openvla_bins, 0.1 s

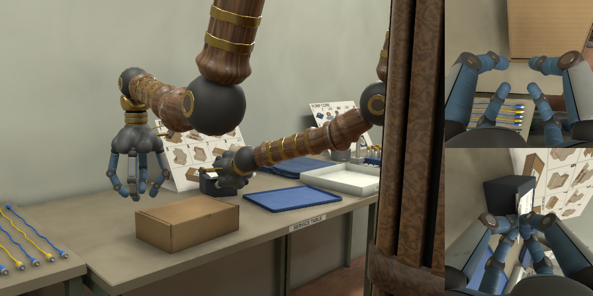R 6 100 1509, -25 23 94, 61 -72 34, 1, tips 0 -10 178, 11 0 178, 0 10 179, -10 0 179. L -221 114 1126, 0 99 17, 100 0 -1, 51, tips 0 36 179, 35 0 178, 0 -35 178, -36 0 178. Base. Camera 442, 0 -99 -17

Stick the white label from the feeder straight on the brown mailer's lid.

128 127 128 128 128 128 0 128 130 126 126 128 126 128 125 125 130 128 125 128 128 128 128 128 128 68 128 128 128 128 128 128 128 128 128 128 128 128 128 128 128
